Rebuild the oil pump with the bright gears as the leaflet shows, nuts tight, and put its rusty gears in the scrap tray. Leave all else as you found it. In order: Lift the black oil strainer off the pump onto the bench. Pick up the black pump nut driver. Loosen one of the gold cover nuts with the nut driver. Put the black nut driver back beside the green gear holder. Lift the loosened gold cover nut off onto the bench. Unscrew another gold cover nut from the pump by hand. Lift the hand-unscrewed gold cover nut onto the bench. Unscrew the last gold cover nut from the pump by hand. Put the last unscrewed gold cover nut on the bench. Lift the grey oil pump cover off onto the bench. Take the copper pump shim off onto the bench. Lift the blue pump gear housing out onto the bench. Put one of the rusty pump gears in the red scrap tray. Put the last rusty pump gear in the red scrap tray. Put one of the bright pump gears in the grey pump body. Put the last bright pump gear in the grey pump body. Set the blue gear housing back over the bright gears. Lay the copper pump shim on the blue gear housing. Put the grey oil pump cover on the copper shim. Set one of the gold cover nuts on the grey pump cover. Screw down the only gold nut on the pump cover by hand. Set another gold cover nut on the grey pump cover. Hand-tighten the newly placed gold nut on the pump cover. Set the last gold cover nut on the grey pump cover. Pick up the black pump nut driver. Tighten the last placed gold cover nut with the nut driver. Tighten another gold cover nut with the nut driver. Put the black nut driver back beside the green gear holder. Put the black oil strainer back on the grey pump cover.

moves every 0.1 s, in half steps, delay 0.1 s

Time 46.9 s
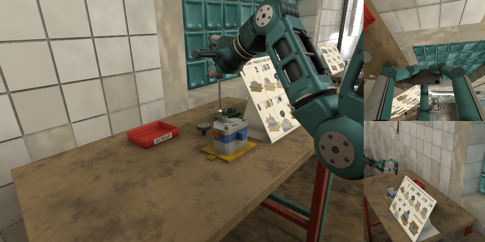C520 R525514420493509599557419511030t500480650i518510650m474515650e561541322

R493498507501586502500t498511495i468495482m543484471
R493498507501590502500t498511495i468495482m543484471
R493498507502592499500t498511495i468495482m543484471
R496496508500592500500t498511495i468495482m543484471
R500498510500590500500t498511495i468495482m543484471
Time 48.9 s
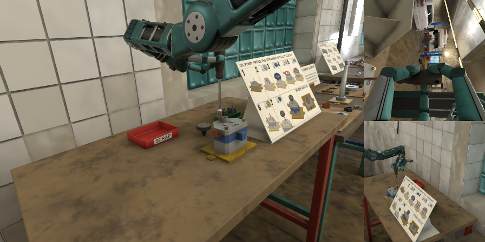C520 R528515422600508497505419441030t500480650i518510650m474515650e516497365

R498506497499468498500t498511495i468495482m543484471
R498506494500456500500t498511495i468495482m543484471
R497506492500448500500t498511495i468495482m543484471
R497506492500438500500t498511495i468495482m543484471
R497506492499430498500t498511495i468495482m543484471
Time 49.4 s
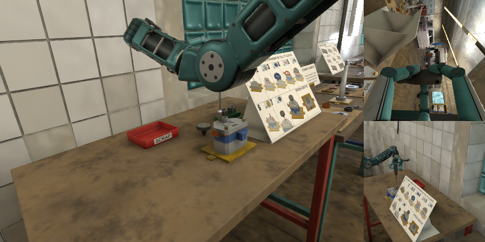C520 R527515422594508534527419447031t500480649i518510650m474515650e523518350

R500506490499422498500t498511495i468495482m543484471
R503508491500414500500t498511495i468495482m543484471
R505508489500410500500t498511495i468495482m543484471
R506508491500408500500t498511495i468495482m543484471
R507508493499408498500t498511495i468495482m543484471
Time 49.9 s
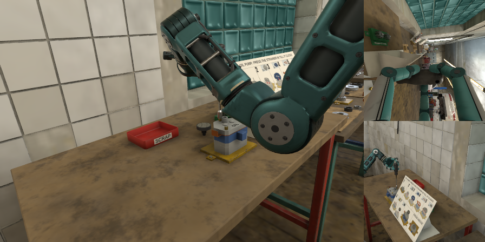C520 R526515421545508589555420479031t500480649i518510650m474515650e546537330

R507508493499410498500t498511495i468495482m543484471
R505508494500412500500t498511495i468495482m543484471
R507508496500416500500t498511495i468495482m543484471
R508508497499416498500t498511495i468495482m543484471
R509508499497414499500t498511495i468495482m543484471
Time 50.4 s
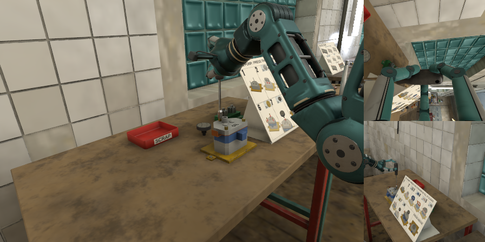C520 R526515419472507596554419522031t500480649i518510650m474515650e564541321

R510508500498414501500t498511495i468495482m543484471
R511506502498416501500t498511495i468495482m543484471
R509502503500434500500t498511495i468495482m543484471
R506496501t498511495i468495482m543484471
R497492499498504501500t498511495i468495482m543484471
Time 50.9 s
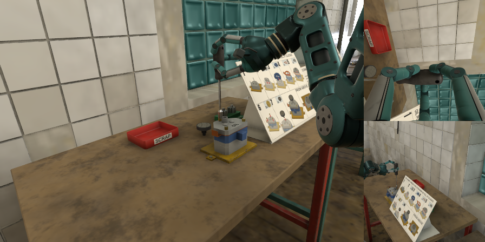C520 R527515418423507564533419549030t500480649i518510650m474515650e570537338

R492492498499540498500t498511495i468495482m543484471
R488496496499564498500t498511495i468495482m543484471
R488498496500578500500t498511495i468495482m543484471
R490500500501582502500t498511495i468495482m543484471
R492500503501584502500t498511495i468495482m543484471
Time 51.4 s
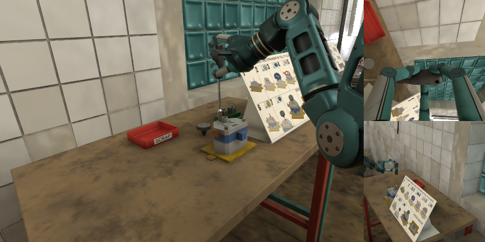C520 R525514419466508594553419526030t500480650i518510650m474515650e564541324

R495498506502582499500t498511495i468495482m543484471
R493498507502584499500t498511495i468495482m543484471
R491498508500586500500t498511495i468495482m543484471
R490498507500590500500t498511495i468495482m543484471
R493498507500592500500t498511495i468495482m543484471
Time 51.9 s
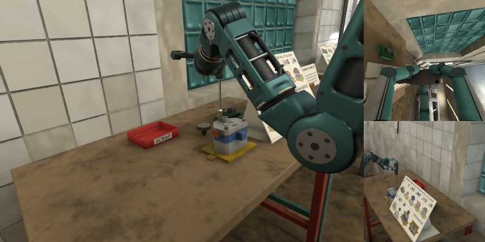C520 R526514421539508592556419483030t500480650i518510650m474515650e548538329

R497498509502590499500t498511495i468495482m543484471
R500498510500590500500t498511495i468495482m543484471
R500498510501584502500t498511495i468495482m543484471
R501498509501578502500t498511495i468495482m543484471
R504500509500570500500t498511495i468495482m543484471
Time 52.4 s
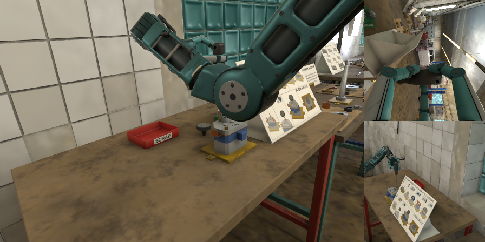C520 R526514422592507539528419448030t500480650i518510650m474515650e524519349

R504500507498560501500t498511495i468495482m543484471
R503500505498550501500t498511495i468495482m543484471
R505500504498544501500t498511495i468495482m543484471
R504504502500530500500t498511495i468495482m543484471
R502512499501510502500t498511495i468495482m543484471
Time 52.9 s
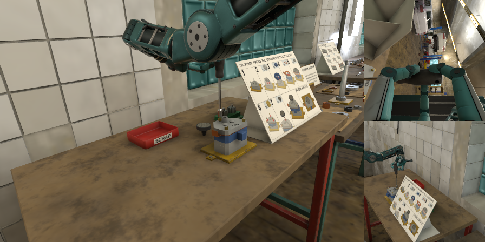C520 R528514422600507497503419441030t500480650i518510650m474515650e516497365

R498514497499484503500t498511495i468495482m543484471
R497508495498464501500t498511495i468495482m543484471
R497506492498454501500t498511495i468495482m543484471
R497506492500446500500t498511495i468495482m543484471
R497506492500436500500t498511495i468495482m543484471
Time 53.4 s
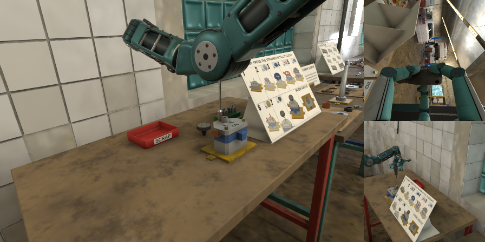C520 R527515422597508525521420444031t500480650i518510650m474515650e521513354

R499506491499428498500t498511495i468495482m543484471
R500506490499420498500t498511495i468495482m543484471
R502508489499414498500t498511495i468495482m543484471
R503508491499410498500t498511495i468495482m543484471
R506508491499408498500t498511495i468495482m543484471
